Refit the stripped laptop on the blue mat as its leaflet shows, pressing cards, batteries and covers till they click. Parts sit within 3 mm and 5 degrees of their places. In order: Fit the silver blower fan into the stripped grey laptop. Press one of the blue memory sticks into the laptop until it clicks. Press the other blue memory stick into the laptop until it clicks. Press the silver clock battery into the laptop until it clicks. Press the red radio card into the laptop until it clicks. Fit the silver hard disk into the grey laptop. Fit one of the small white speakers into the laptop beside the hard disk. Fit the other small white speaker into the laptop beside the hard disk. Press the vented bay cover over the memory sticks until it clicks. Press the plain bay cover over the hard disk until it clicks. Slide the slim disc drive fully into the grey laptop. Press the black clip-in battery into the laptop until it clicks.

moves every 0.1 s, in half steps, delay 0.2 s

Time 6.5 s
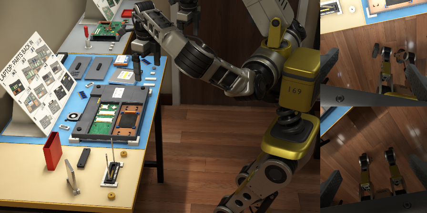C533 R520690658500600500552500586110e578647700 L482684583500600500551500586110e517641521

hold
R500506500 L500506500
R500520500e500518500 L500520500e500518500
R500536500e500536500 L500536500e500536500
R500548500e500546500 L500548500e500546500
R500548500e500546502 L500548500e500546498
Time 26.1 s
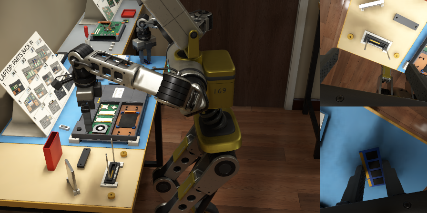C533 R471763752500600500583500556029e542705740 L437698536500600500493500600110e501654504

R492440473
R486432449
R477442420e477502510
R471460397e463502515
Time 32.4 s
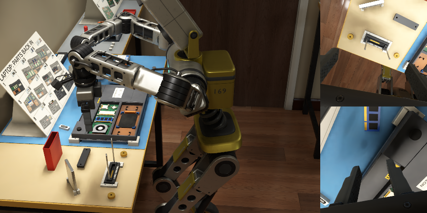C533 R409746664500600500584500555042e454695719 L437698536500600500494500600110e501655504

R476512544502520500500
R488508521
hold
R500500500500500502500
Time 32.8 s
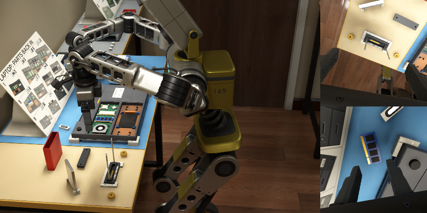C533 R403749674500600500592500540042e457696722 L437698536500600500493500600110e501655504

hold
R500500500500500500500
hold
R500502500
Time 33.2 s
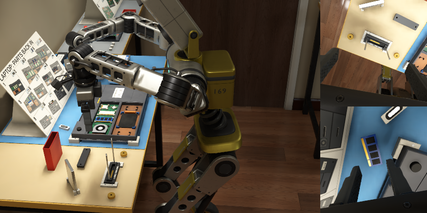C533 R403749674500600500592500539042e457696722 L437698536500600500494500600110e501655504

R498512502
R496524504500498500500
R498530506
R498530506500498500500
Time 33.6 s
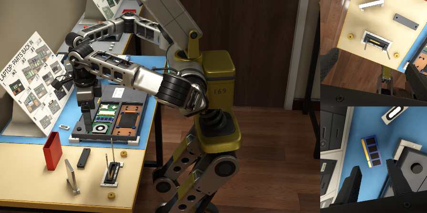C533 R403751675500600500592500540042e457697722 L437698536500600500494500600110e501655504

R497528508
R495530508500498500500
R498530504
R500530500
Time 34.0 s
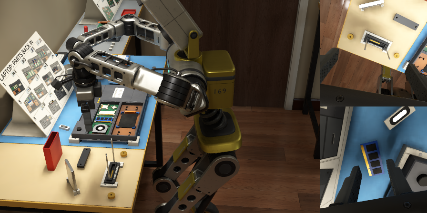C533 R402757676500600500591500541042e457700723 L437698536500600500494500600110e501655504

R500524500
R498516500
R500508500
hold
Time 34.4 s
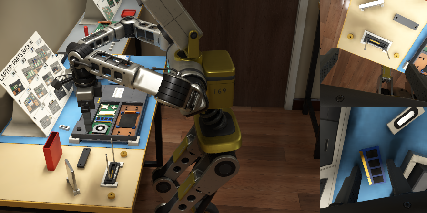C533 R402763676500600500591500541042e457702722 L437698536500600500494500600110e501655504

hold
R500502500500500500460
R500502500500500500460
R500502500500500500470
hold
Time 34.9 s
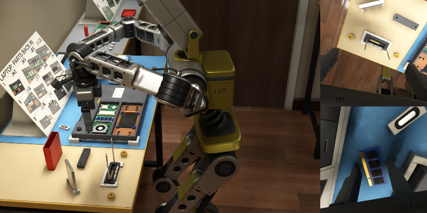C533 R402763676500600500591500541029e457702722 L438698536500600500494500600110e501655504

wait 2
R500482500
R502460498
R509430487500494500500e500466500 Le498500500
R518416471500486500500
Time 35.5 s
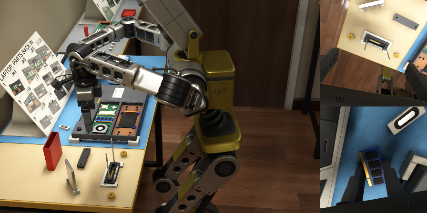C533 R402760676500600500591500541029e457700723 L437698536500600500493500600110e501655504

R539438441500468500500
R559472415500450500500
R568492403500438498500
R569496401500432498500
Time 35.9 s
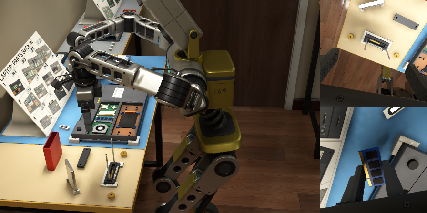C533 R408747667499600500583500556029e456695721 L437698536500600500493500600110e501655504

R569502401500432498500
R568504403500434500500
R564506407498438500500e467496445
R559510415498446500500e469496443
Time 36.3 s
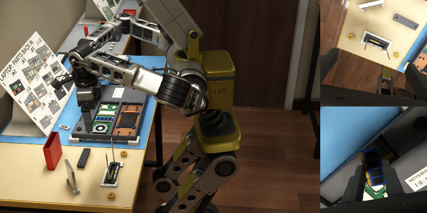C533 R423746647500600501546499589029e449695711 L437698536500600500493500600110e501655504

R546514436500464500500
R530518458500480498500
R514512481498490498500
hold
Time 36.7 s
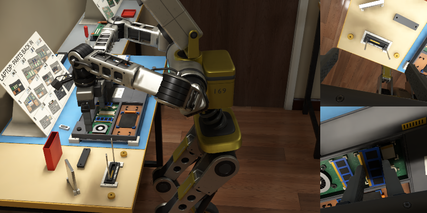C533 R434749631499600501514499599029e443695701 L437698536500600500494500600110e501655504

R500500500
hold
R500502500
R500512500
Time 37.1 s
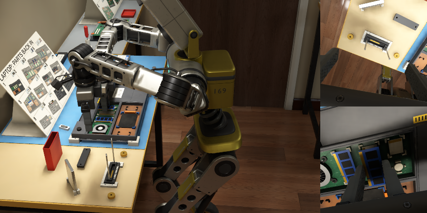C533 R435750629500600500511500599029e443695701 L437698536500600500494500600110e501655504

R500520500
R500520500
R500516500
R500512500
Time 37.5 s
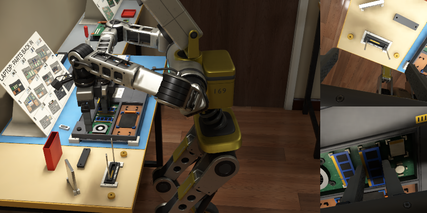C533 R435753629500600500512500599029e443697701 L437698536500600500494500600110e501655504

R500510500
R500510500
R500512500
R500512500
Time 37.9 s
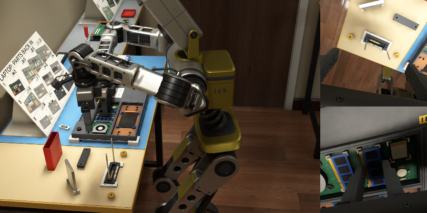C533 R435755629500600500511500599029e443698701 L437698536500600500493500600110e501655504

R500518500
R500520500
R500520502
hold
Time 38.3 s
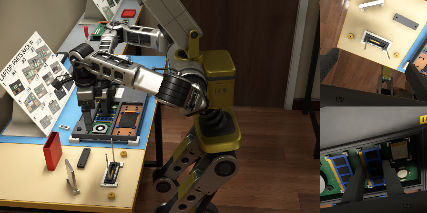C533 R435755629500600500512500599029e443698701 L438698536500600500494500600110e501654504

hold
R500510502
R500500502502500500510
R500498500502500500507
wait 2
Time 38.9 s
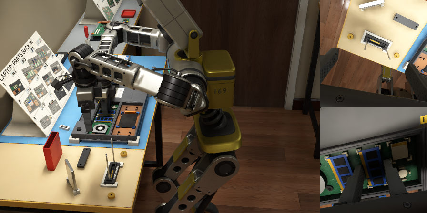C533 R435756629500600500511500599038e443698700 L437698536500600500493500600110e501655504

hold
hold
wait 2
R500478502
R503458508
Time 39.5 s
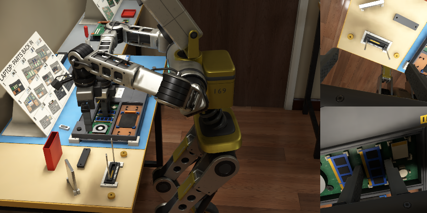C533 R435755629500600500512500599036e443698700 L437698536500600500494500600110e501655504

R519456542500500500497
R533468581
R541480610
R544490622
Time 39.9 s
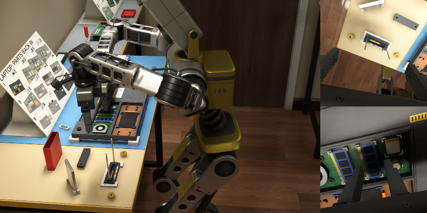C533 R437748635500600500512500599033e447695709 L437698536500600500493500600110e501655504

R543498628e605502611
R541500630e622506603
R539500628e638514596
R541502628e650516577
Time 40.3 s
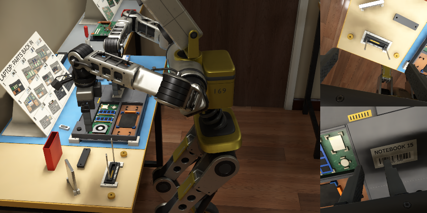C533 R446746661499600500512500599033e469696733 L437698536500600500493500600110e501655504

R543502628502504498500
R547502628500512498500
R552500627500524500500
R558500623502534500500e663520496
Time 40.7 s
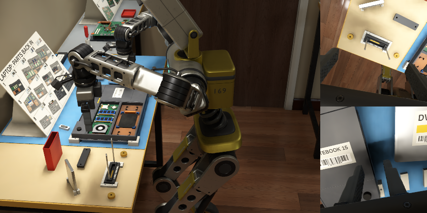C533 R455746687500600500514500599033e503699746 L437698536500600500494500600110e501655504

R564500618502540500500e652524479
R571502614502544498500e643522466
R576502603500542498500e626508454
R575502589502536498500e613488449
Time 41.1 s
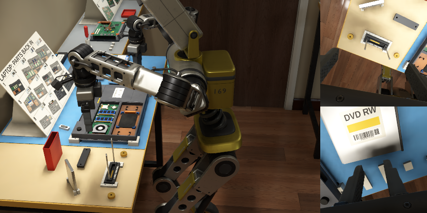C533 R468746713499600499538501592033e536703742 L437698536500600500493500600110e501655504

R563502567502526500500
R544502546502516500500
R522502522
R507500509
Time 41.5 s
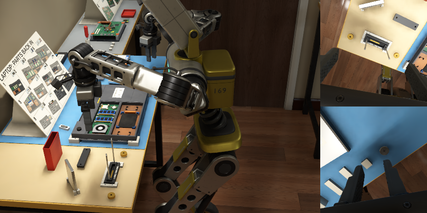C533 R482747729499600500558501581033e555702733 L438698536500600500494500600110e501654504

hold
hold
R496514502
R494530505
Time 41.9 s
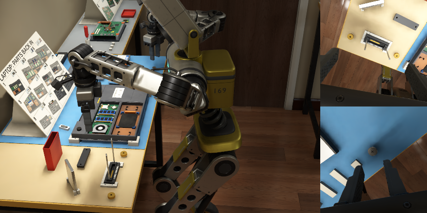C533 R484747731500600500559500580033e555702732 L437698536500600500494500600110e501654504

R493536507
R493536507
R492534505e496506504
R492534505500502500500e492508505
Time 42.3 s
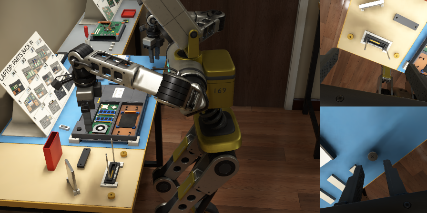C533 R483752732500600500560500580033e555702733 L437698536500600500494500600110e501654504

R496534506e494504503
R500532502e500502500
R500522500
R500514500
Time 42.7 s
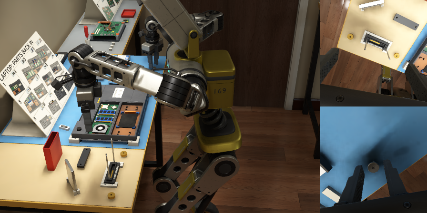C533 R482760734500600500560500580033e554703733 L437698536500600500493500600110e501654504

R500508500
hold
hold
hold
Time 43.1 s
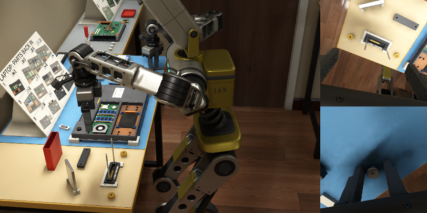C533 R481763734500600500560500580033e554703733 L437698536500600500494500600110e501654504

R500500500500500500467
hold
hold
hold
hold
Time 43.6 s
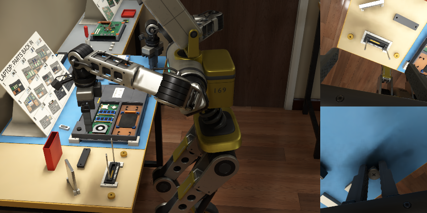C533 R481763733500600500560500580018e553703733 L437698536500600500493500600110e501654504

hold
R500482500
R496460496500498500500
R482440476500496500500e483500513
R466432453500494500500e458502527
R450442428500488498500e426496542
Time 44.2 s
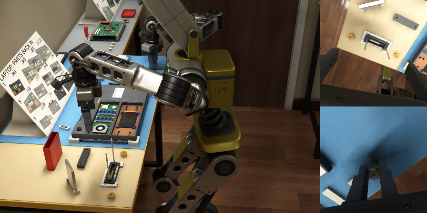C533 R480755731499600500559500581018e552702734 L438698536500600500494500600110e501654504

R440462407500484498500e402494548
R435482392498482500500
R435494388498482500500
R439500387498480500500
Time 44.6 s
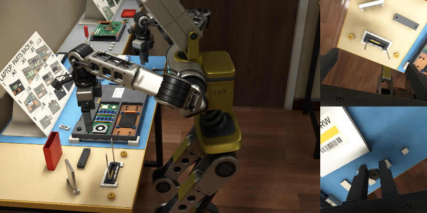C533 R468746713500600501551499586018e533701743 L437698536500600500494500600110e501655504

R443500385498480502500
R448500383498480502500
R452502382498478500500e340490468
R456502380500478500500e343488453
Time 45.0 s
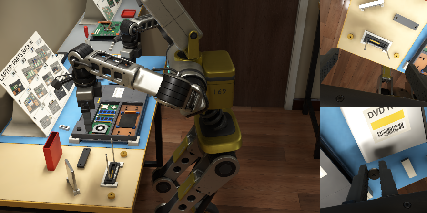C533 R456746689500600500538500593018e500699745 L437698536500600500493500600110e501655504

R460500378500480500500e351488435
R464500379498480502500e366492420
R466502379498482502500e379494408
R472506385498484500500e398498405
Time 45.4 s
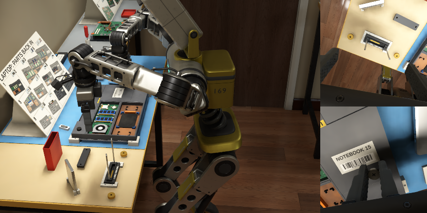C533 R447746664500600501523499597018e468697732 L437698536500600500493500600110e501655504

R479510396498486500500e419502411
R486516423498490500500e447504433
R492520451500494502500
R494512477
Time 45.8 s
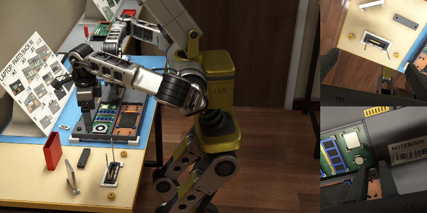C533 R443748642501600500513500599018e450697714 L437698536500600500493500600110e501655504

hold
R500500500498500500500
hold
R500502500
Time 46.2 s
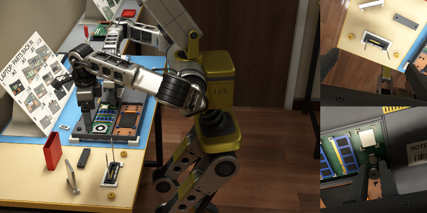C533 R442750639500600500512500599018e448698711 L437698536500600500494500600110e501655504

R500510500
R500518500
R500520500
R500516500
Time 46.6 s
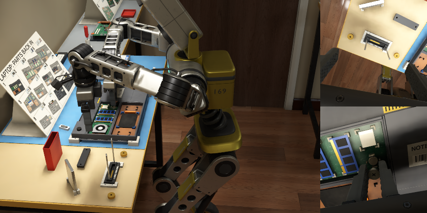C533 R442752639500600500512500599018e448699711 L437698536500600500494500600110e501655504

R500512500
R500508500
R500506500
R500504500
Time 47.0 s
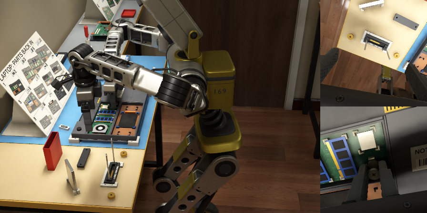C533 R442754639500600500512500599018e448700711 L437698536500600500494500600110e501655504

hold
R500502500500500500510
R500502500500500500507
hold
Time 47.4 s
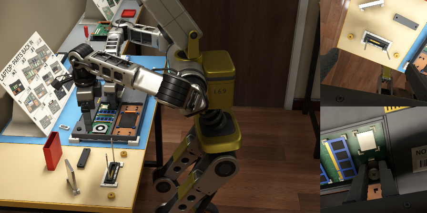C533 R442755639500600500512500599028e448701711 L437698536500600500493500600110e501655504

R498500500500500500497
hold
hold
hold
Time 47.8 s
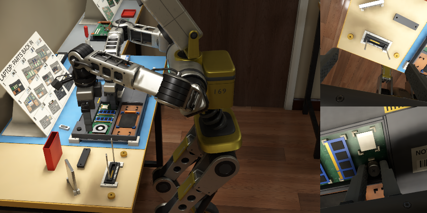C533 R442755639500600500512500599022e448701711 L438698536500600500494500600110e501655504

R500496500
R500490500
R498488500500500500503
R494492499
R494496499
hold
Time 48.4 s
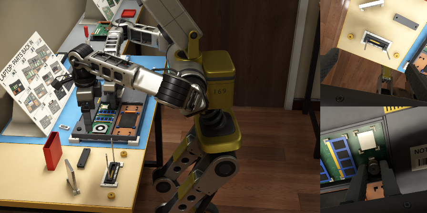C533 R442753639500600500512500599025e448700711 L437698536500600500493500600110e501655504

hold
R500500500500500500475
hold
hold
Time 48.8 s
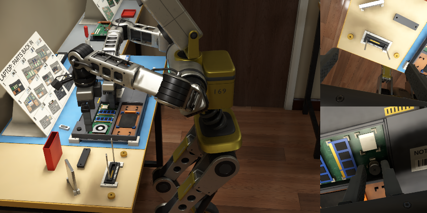C533 R441753639500600500512500599017e448700711 L437698536500600500493500600110e501655504

hold
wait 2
R500504502
R500506502
R502508500
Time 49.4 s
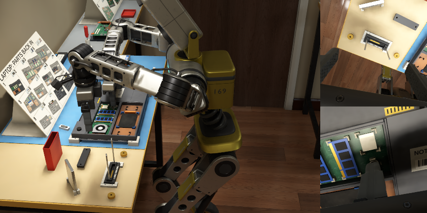C533 R441753639500600500512500599000e448700711 L437698536500600500494500600110e501655504

R502510498
R500512500
R500514500
R500518500
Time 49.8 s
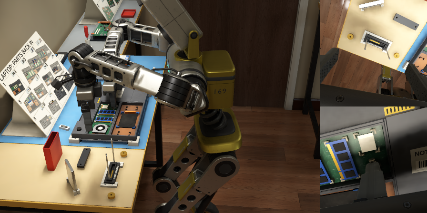C533 R441754639500600500512500599000e448700711 L438698536500600500494500600110e501655504

R500520500
hold
R500514500
R500506500
R500504500
hold
